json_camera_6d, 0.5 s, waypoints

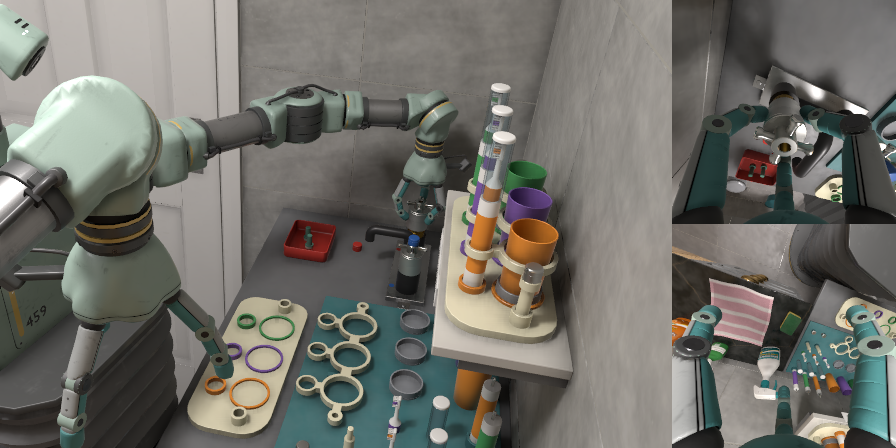R -187 136 598, -7 84 53, 37 -47 80, 142, tips 0 -82 147, 71 41 147, -71 41 147. L 183 -23 1426, -7 85 53, 68 43 -60, 41, tips 0 28 146, 24 -14 146, -25 -14 146. Base. Camera 841, 7 -84 -53
{"right": {"position": [-0.187, 0.136, 0.598], "rotation": [-0.926, -0.253, 0.281, 0.372, -0.473, 0.799], "gripper": 0.142, "thumb": [0.000, -0.082, 0.147], "index": [0.071, 0.041, 0.147], "middle": [-0.071, 0.041, 0.147]}, "left": {"position": [0.183, -0.023, 1.426], "rotation": [0.732, -0.320, 0.601, 0.678, 0.428, -0.597], "gripper": 0.041, "thumb": [0.000, 0.028, 0.146], "index": [0.024, -0.014, 0.146], "middle": [-0.025, -0.014, 0.146]}, "base": [0.000, 0.000, 0.000]}

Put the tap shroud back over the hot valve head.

{"right": {"position": [-0.187, 0.136, 0.598], "rotation": [-0.926, -0.252, 0.281, 0.371, -0.474, 0.798], "gripper": 0.142, "thumb": [0.000, -0.082, 0.147], "index": [0.071, 0.041, 0.147], "middle": [-0.071, 0.041, 0.147]}, "left": {"position": [0.181, -0.008, 1.436], "rotation": [0.732, -0.320, 0.601, 0.678, 0.428, -0.598], "gripper": 0.026, "thumb": [0.000, 0.015, 0.141], "index": [0.006, -0.005, 0.138], "middle": [-0.008, -0.005, 0.138]}, "base": [0.000, 0.000, 0.000]}
